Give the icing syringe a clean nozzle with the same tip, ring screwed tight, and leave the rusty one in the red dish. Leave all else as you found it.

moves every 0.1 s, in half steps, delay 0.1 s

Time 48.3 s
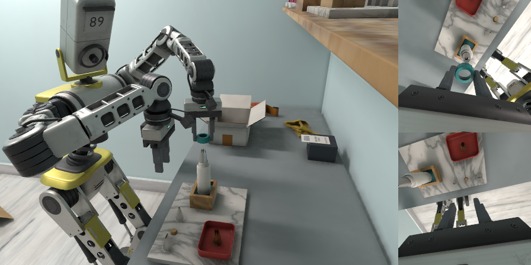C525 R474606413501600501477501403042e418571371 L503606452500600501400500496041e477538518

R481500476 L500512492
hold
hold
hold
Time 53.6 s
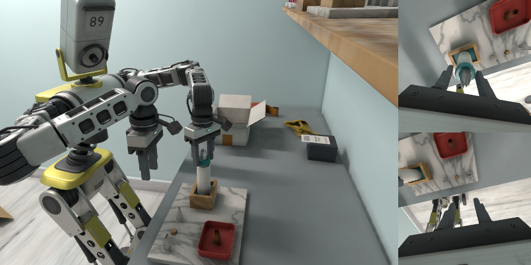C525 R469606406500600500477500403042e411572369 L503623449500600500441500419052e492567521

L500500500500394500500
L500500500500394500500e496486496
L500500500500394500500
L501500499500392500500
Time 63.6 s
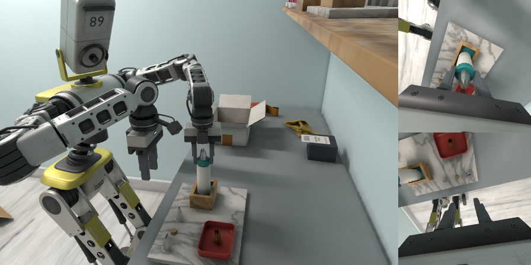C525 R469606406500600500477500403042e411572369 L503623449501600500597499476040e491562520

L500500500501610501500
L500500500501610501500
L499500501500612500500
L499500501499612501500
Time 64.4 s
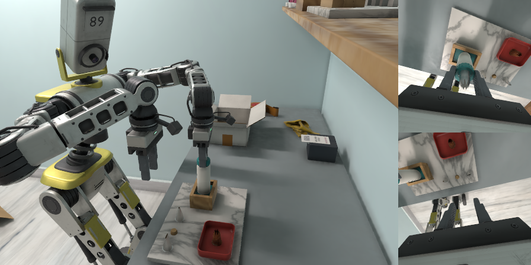C525 R469606406500600500477500403042e411572369 L503624449500600500476500403040e492567521

L499500501500610500500
L500500500500610500500
L500500500500604500512
L500500500500566500500
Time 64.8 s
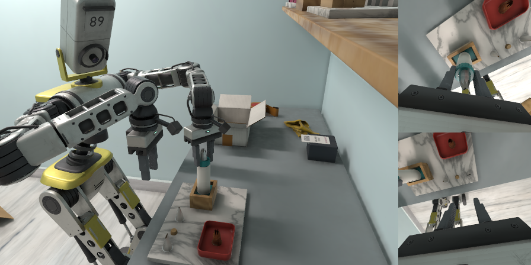C525 R469606406500600500477500403042e411572369 L503624449500600499412500452040e493569521

hold
hold
L500500500501500499500
hold
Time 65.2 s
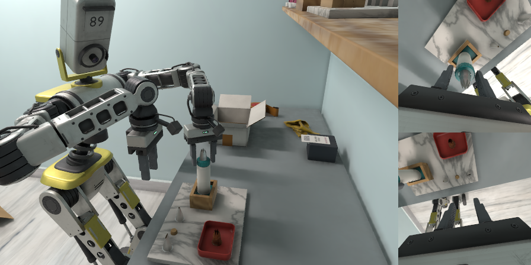C525 R469606406500600500477500403042e411572369 L503624449500600500405500470052e493569521

hold
L500500500500454500500
L500500500500408500500
L499500499500392500500e496484501
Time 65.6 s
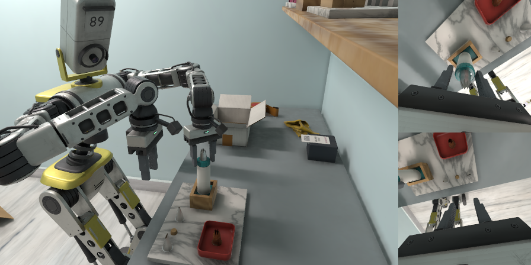C525 R469606406500600500477500403042e411572369 L503624449501600500414500448052e493569521

L499500499499390501500
L500500500499388501500
L501500501500390500500
L500500500501390501500
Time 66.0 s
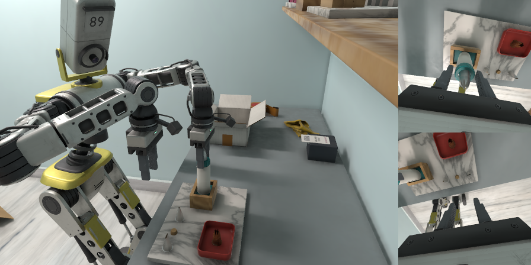C525 R469606406500600500477500403042e411572369 L503624449501600500490500400052e492566521

L497500500501390501500
L500500500500390500500
L500500500500390500500
L500500500500390500500e494482500
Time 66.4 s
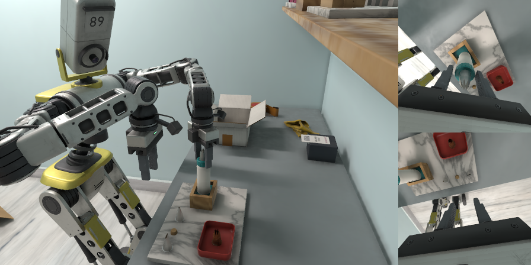C525 R469606406500600500477500403042e411572369 L503624449500600500559500419052e492565521

L500500500500390500500
L500498500500390500500
L500500500500388500500
L501500501500388500500
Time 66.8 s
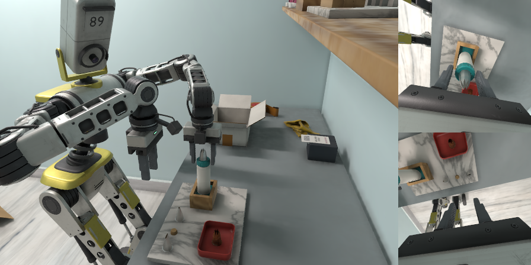C525 R469606406500600500477500403042e411572369 L503624449500600500600500500052e490561520

L500500500500390500500
L500500500500390500500
L500500500500390500500e490480495
L500500500500390500500
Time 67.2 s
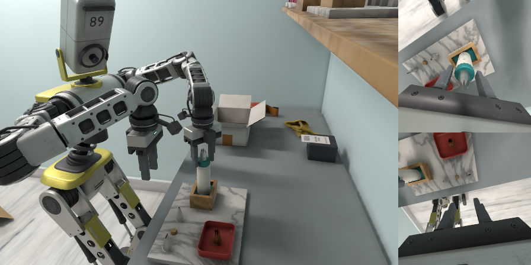C525 R469606406500600500477500403042e411572369 L503624449500600500575500566052e490559520

L499500499501390501500
L500500500501390501500
L500500500500390500500
L500498500500390500500
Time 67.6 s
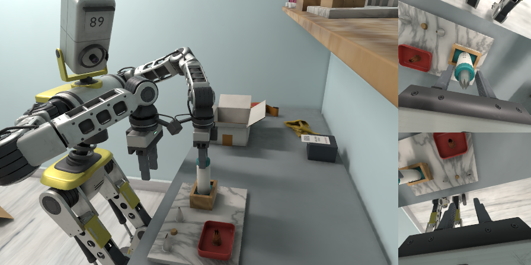C525 R469606406500600500477500403042e411572369 L503624449499600500502500600052e488555518

L500498500500398500500
L500500500500436500500
L500502500500476500500
hold
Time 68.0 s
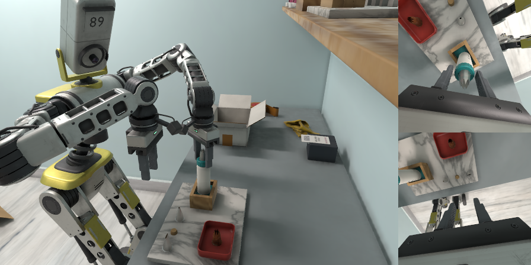C525 R469606406500600500477500403042e411572369 L503624449500600500445500584052e486552518

L500500500500502500460
L500500500500502500460
L500500500500500500460
hold
L500500500500508500500
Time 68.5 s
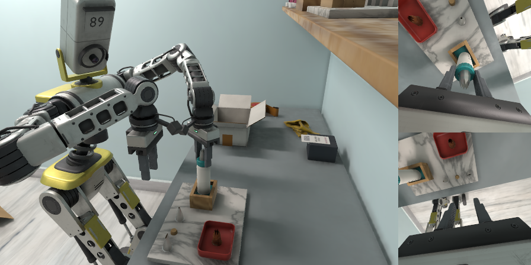C525 R469606406500600500477500403042e411572369 L503624449500600500445500584041e486552518

L500500500500548500500
L500500500500588500500
L500500500500606500500e508512503
L500500500500610500500
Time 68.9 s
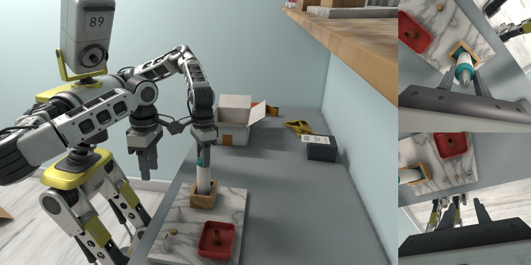C525 R469606406500600500477500403042e411572369 L503624449500600500486500599041e487554518

L499500501500612500500
L499500501500612500500
L500500500500612500500
L500500500500612500500
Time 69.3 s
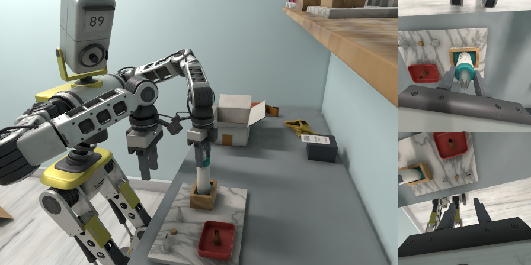C525 R469606406500600500477500403042e411572369 L503624449500600500556500583041e489557519

L500500500500610500500
L500500500500610500500
L500500500500612500500
L500500500500612500500e503508503
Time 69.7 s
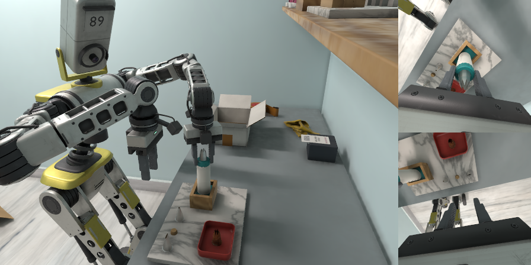C525 R469606406500600500477500403042e411572369 L503624449500600500600500504041e491562520

L500500500499612501500
L500500500500612500500
L500500500500612500500
L499500501500610500500
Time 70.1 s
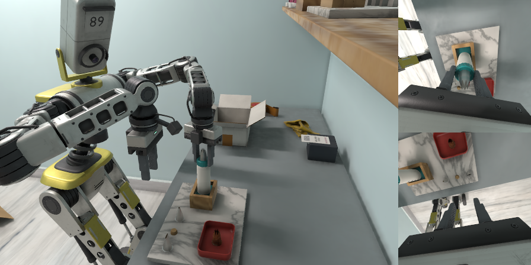C525 R469606406500600500477500403042e411572369 L503624449501600500576500435041e491564520

L499500501500610500500
L500500500501612501500
L500502500501612501500
L499500501500612500500
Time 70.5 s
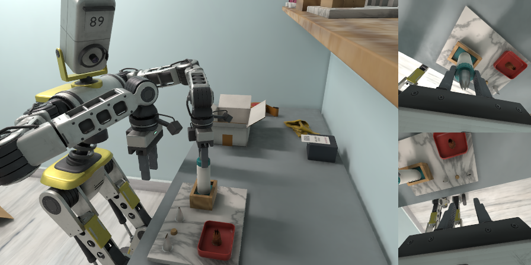C525 R469606406500600500477500403042e411572369 L503624449501600500504500400041e492567521

L499500501500612500500e501506499
L500502500500608500500
L500502500500570500500
hold
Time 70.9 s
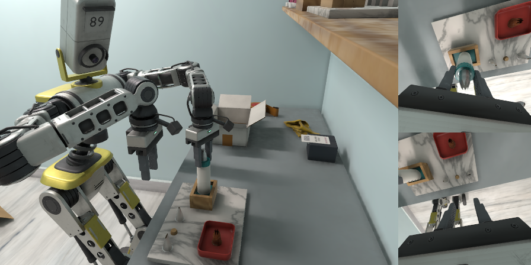C525 R469606406500600500477500403042e411572369 L503624449500600499430500428041e493569521

hold
hold
L500500500500504500516
hold
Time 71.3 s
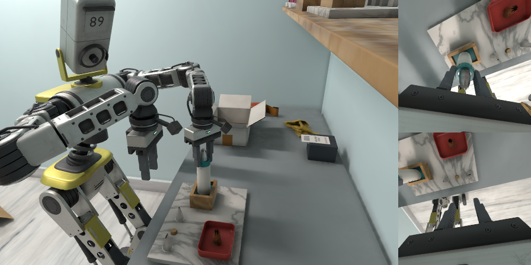C525 R469606406500600500477500403042e411572369 L503624449500600500423500436041e493569521

hold
hold
L500482500500500500510
L500450500
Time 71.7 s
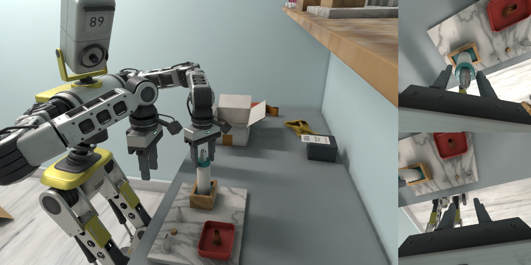C525 R469606406500600500477500403042e411572369 L503624449500600500422500437066e493569521

L499424501500500500521
L497410503
L489414518500500500522
L474428543
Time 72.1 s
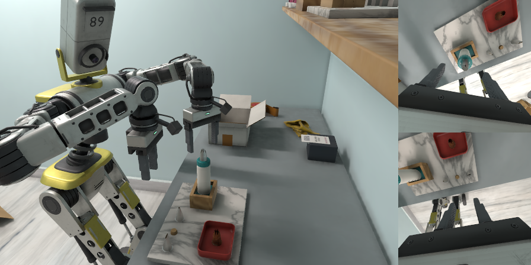C525 R469606406500600500477500403042e411572369 L502605451500600500423500437110e491560522

L466446558e504462558
L464460559
L474476543
L488490519
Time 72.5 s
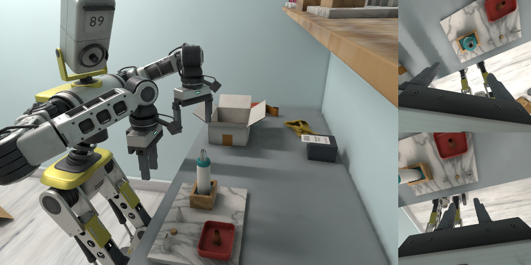C525 R469606406500600500477500403042e411572369 L496596462500600499423500437110e491554532

hold
hold
hold
hold
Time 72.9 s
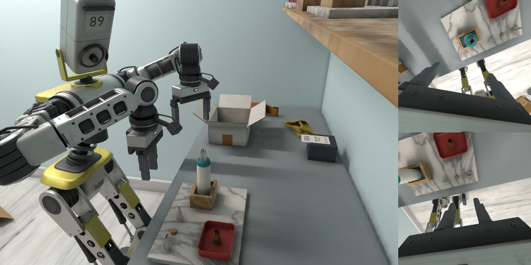C525 R469606406500600500477500403042e411572369 L495595463500600499423500437110e492553534

hold
hold
hold
hold
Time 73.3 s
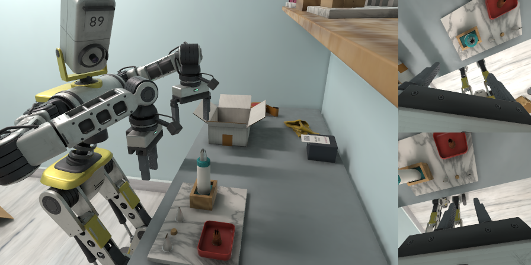C525 R469606406500600500477500403042e411572369 L495595463500600500423500437110e492553534

hold
hold
hold
hold
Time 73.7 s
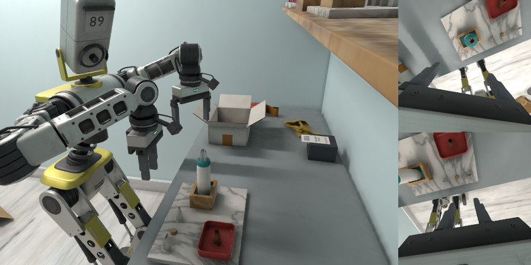C525 R469606406500600500477500403042e411572369 L495595463500600500423500437110e492553534

done
